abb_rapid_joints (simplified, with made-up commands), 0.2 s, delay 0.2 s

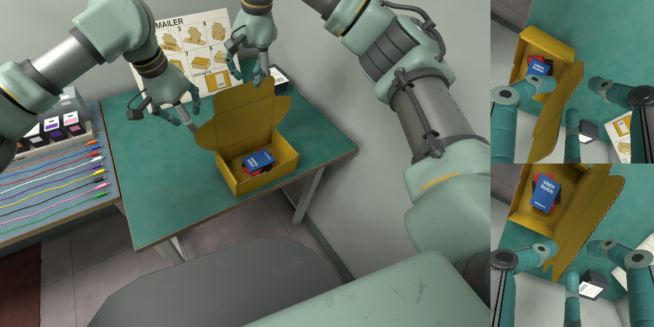R joints 90 31 -67 79 135 -139 89, 594 -208 1098, 9 2 -100, 98 18 10, 40, tips 0 -28 147, 24 14 146, -24 14 146. L joints 85 12 -72 81 121 -111 -6, 555 -33 1037, 6 -25 -97, 34 91 -21, 43, tips 0 30 147, 26 -15 147, -26 -14 146. Torso joints 391. Base. Head -19 52. Camera 99 -25 1419, 58 -20 -79, -32 -95 0
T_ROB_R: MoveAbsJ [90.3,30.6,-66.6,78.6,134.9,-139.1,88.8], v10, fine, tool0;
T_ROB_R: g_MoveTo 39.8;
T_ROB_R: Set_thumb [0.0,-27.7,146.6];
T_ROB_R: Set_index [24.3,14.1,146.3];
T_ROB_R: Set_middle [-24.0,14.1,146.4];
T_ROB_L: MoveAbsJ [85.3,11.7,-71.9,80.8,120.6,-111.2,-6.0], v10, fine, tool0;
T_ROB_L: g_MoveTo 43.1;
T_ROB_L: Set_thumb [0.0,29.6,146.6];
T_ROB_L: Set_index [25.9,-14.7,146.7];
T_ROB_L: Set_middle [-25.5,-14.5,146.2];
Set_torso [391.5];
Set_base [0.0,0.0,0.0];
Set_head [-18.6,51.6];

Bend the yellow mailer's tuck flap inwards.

T_ROB_R: MoveAbsJ [83.8,29.0,-64.3,76.5,127.6,-136.3,83.8], v150, fine, tool0;
T_ROB_R: g_MoveTo 26.4;
T_ROB_R: Set_thumb [0.0,-19.7,146.6];
T_ROB_R: Set_index [19.5,11.4,146.2];
T_ROB_R: Set_middle [-17.7,10.9,146.3];
T_ROB_L: g_MoveTo 43.3;
T_ROB_L: Set_index [25.7,-14.5,146.2];
T_ROB_L: Set_middle [-25.9,-14.6,146.3];
